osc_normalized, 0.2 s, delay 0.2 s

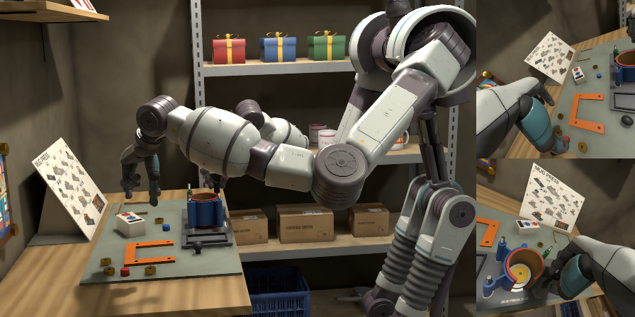R 593 -163 144, 0 -1 -100, 88 -48 0, 14, tips 21 39 154, 34 72 155, 9 74 155. L 805 200 215, 1 1 -100, -68 74 0, 55, tips 22 -8 153, 22 -111 154, 8 -54 93. Base. Camera 656 1652 623, -7 -97 -22, -100 8 -3

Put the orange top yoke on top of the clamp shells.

[-0.089, -0.083, 0.110, 0.012, -0.006, 0.209, 0.58, -0.001, 0.009, -0.006, 0.000, -0.004, 0.006, 0.000, -0.008, 0.006, 0.024, -0.211, -0.088, 0.003, -0.005, -0.218, 0.47, 0.009, -0.040, -0.071, 0.013, 0.038, -0.073, 0.000, 0.000, 0.000, 0.000, 0.000, 0.000]
